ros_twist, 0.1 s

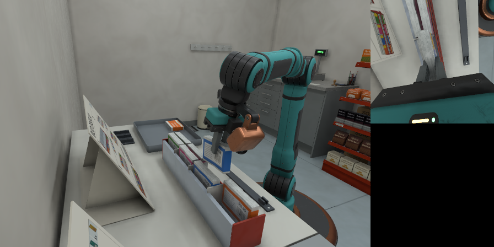R 665 22 181, -2 -22 -97, -93 36 -6, 16. Base. Camera 1144 365 455, -67 -67 -33, -72 70 3

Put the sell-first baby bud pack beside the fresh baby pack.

twist: {linear: {x: 0.001, y: 0.002, z: -0.017}, angular: {x: -0.02, y: -0.08, z: 0.00}}
gripper: {position: 0.015}
cmd_vel: {linear: {x: 0.000, y: 0.000}, angular: {z: 0.00}}
